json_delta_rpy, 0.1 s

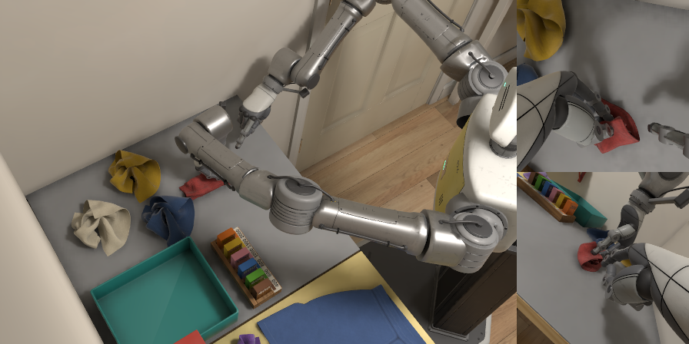R 672 -95 30, 15 30 -94, 43 84 34, 0, tips 27 86 101, 32 119 131, 5 44 71, -10 41 63. L 704 39 33, -56 -17 -81, -78 -24 58, 1, tips 17 -42 134, 25 -58 135, 6 -60 135, -11 -53 132. Base. Camera 452 919 1504, 9 -52 -85, -96 -26 6

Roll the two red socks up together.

{"left": {"position": {"x": -0.7, "y": -0.8, "z": 0.8}, "rotation": {"roll": 0.4, "pitch": -1.5, "yaw": 0.0}, "grip": 0.00, "thumb": {"thumb_x": -1.0, "thumb_y": 6.1, "thumb_z": 2.1}, "index": {"index_x": 0.0, "index_y": -3.9, "index_z": 1.0}, "middle": {"middle_x": 0.0, "middle_y": -2.0, "middle_z": 0.0}, "ring": {"ring_x": 0.0, "ring_y": -4.0, "ring_z": 0.0}}}
